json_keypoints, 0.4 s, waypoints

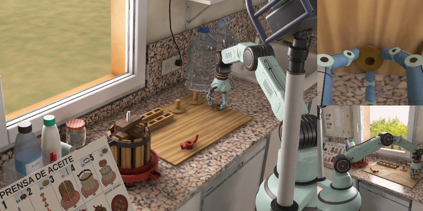R 540 -371 32, 0 0 -100, 87 -49 0, 40, tips 0 -29 146, 24 14 146, -24 14 146. Base. Camera -494 1439 1060, 55 -70 -45, -77 -63 4
{"arm": {"points": [539.5, -370.6, 152.5, 513.6, -356.1, 32.4, 566.0, -385.4, 32.6], "thumb": [0.0, -28.6, 146.4], "index": [23.9, 14.3, 145.9], "middle": [-23.6, 14.2, 146.1]}, "base": [0.0, 0.0, 0.000]}

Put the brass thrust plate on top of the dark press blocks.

{"arm": {"points": [539.7, -365.5, 173.2, 520.4, -354.6, 53.1, 559.7, -376.7, 53.3], "thumb": [0.0, -17.0, 142.6], "index": [11.0, 6.6, 140.6], "middle": [-10.7, 5.3, 140.1]}, "base": [0.0, 0.1, 0.000]}
